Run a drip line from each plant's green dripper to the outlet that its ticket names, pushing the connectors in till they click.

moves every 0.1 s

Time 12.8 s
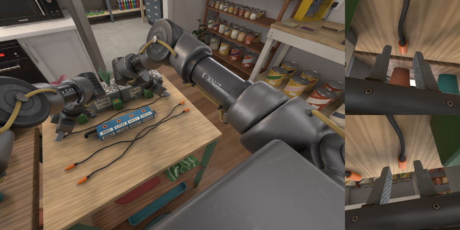C549 R488629400549576543434500575035e496542342 L377630330439576478534500406035e421550291

R504510503 L496509498
R502504501
R501501500 L500501500
hold
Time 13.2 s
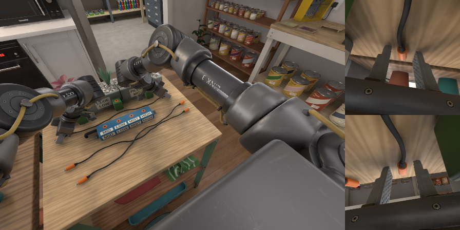C549 R489632401549576543434500575035e496545343 L376632330439576477534500406035e420553291

R500500500500500500465 L500500500500500500465
R500500500
hold
hold
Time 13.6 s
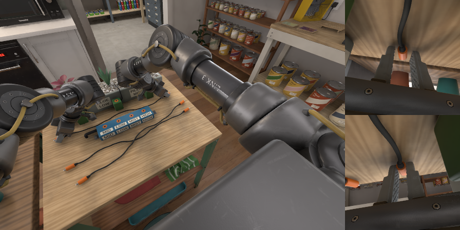C549 R489632401549576543434500575013e496545343 L376632330439576477534500406018e420553291

hold
hold
hold
hold
R497485497501500500500 L502489501
